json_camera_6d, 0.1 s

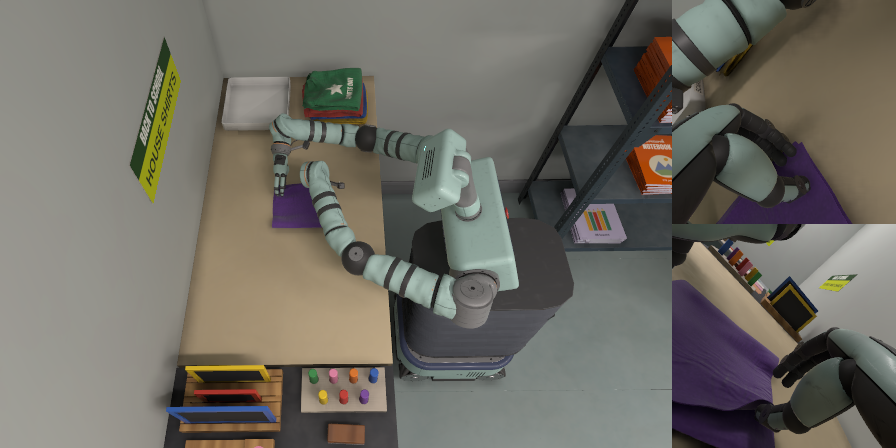R -175 -110 1579, -4 86 51, -11 50 -86, 30, tips 13 18 105, 18 60 105, 3 60 105. L -46 -120 1606, 2 58 81, 0 81 -58, 22, tips 13 -22 104, 18 -57 105, 3 -57 105. Base. Camera 2129, -1 -52 -86
{"right": {"position": [-0.175, -0.110, 1.579], "rotation": [0.993, 0.091, -0.072, -0.108, 0.504, -0.857], "gripper": 0.030, "thumb": [0.013, 0.018, 0.105], "index": [0.018, 0.060, 0.105], "middle": [0.003, 0.060, 0.105]}, "left": {"position": [-0.046, -0.120, 1.606], "rotation": [1.000, -0.011, -0.012, 0.001, 0.812, -0.584], "gripper": 0.022, "thumb": [0.013, -0.022, 0.104], "index": [0.018, -0.057, 0.105], "middle": [0.003, -0.057, 0.105]}, "base": [0.000, 0.000, 0.000]}

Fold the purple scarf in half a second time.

{"right": {"position": [-0.175, -0.112, 1.581], "rotation": [0.993, 0.094, -0.072, -0.110, 0.502, -0.858], "gripper": 0.022, "thumb": [0.013, 0.021, 0.105], "index": [0.018, 0.055, 0.105], "middle": [0.003, 0.055, 0.105]}, "left": {"position": [-0.047, -0.118, 1.608], "rotation": [1.000, -0.011, -0.012, 0.001, 0.809, -0.588], "gripper": 0.024, "thumb": [0.013, -0.022, 0.104], "index": [0.017, -0.058, 0.106], "middle": [0.003, -0.060, 0.106]}, "base": [0.000, 0.000, 0.000]}
